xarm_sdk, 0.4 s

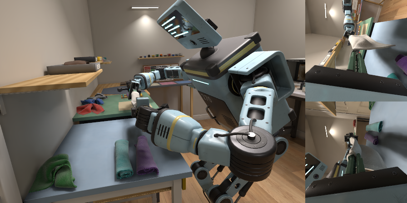R 485 -187 945, 0 99 -12, 29 -11 -95, 5. L 488 41 940, -1 -100 -9, 5 9 -99, 4. Base. Camera 571 801 1162, -18 -95 -25, -98 20 -5
right.set_servo_cartesian([484.7, -187.4, 944.6, -97.0, -16.6, 1.9])
right.set_gripper_position(38)
left.set_servo_cartesian([487.7, 40.9, 940.2, -95.3, 2.9, 179.4])
left.set_gripper_position(32)
base.move(0.0, 0.0, 0.0)

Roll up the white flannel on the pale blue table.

right.set_servo_cartesian([483.8, -182.9, 948.9, -98.0, -18.2, 2.1])
right.set_gripper_position(0)
left.set_servo_cartesian([488.2, 46.0, 937.5, -94.6, -14.5, 181.0])
left.set_gripper_position(0)
base.move(0.0, -0.1, 0.0)
